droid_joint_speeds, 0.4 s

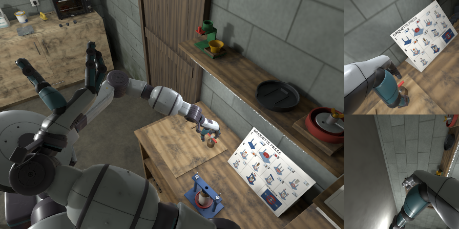R joints 123 31 -23 140 -128 83 6, 231 -13 1047, 1 80 60, 100 2 -5, 119, tips 21 -14 152, 30 130 154, 6 130 155. L joints 106 37 -111 83 69 -40 47, 856 153 175, -2 -4 -100, -97 23 1, 38, tips 21 -18 153, 21 -98 155, 9 -54 93. Torso joints 541. Base. Camera 248 -516 1331, 31 61 -73, 89 -46 -1

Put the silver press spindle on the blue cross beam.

[0.01, 0.00, 0.00, 0.00, 0.00, 0.00, 0.00, 0.00, 0.000, 0.000, 0.000, 0.000, 0.000, 0.000, 0.000, 0.000, 0.000, -0.08, -0.13, -0.02, -0.37, -0.15, -0.11, 0.47, 0.68, 0.000, 0.000, 0.000, 0.000, 0.000, 0.000, 0.000, 0.000, 0.000, -0.001, 0.000, 0.000, 0.000]
